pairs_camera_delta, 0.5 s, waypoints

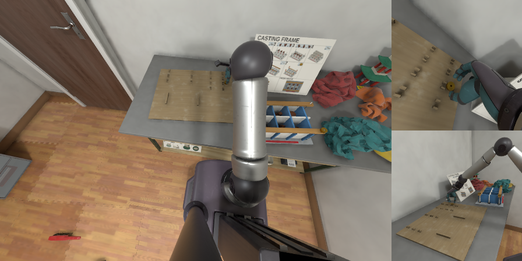R 210 -341 866, 0 45 90, 14 -89 44, 37, tips 15 21 124, 23 73 125, 6 73 126, -10 40 66, -22 39 60. Base. Camera 671, 0 -44 -90

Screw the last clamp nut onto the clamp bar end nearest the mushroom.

position x=+0 y=+10 z=+20 rotation rx=+0.0 ry=-0.1 rz=+0.0 grip=+1 thumb thumb_x=+0 thumb_y=+0 thumb_z=+0 index index_x=+0 index_y=-1 index_z=+0 middle middle_x=+0 middle_y=+1 middle_z=+0 ring ring_x=+0 ring_y=+0 ring_z=-1 little little_x=+1 little_y=+0 little_z=-1 | base forward=+0 left=+0 turn_left=+0.0
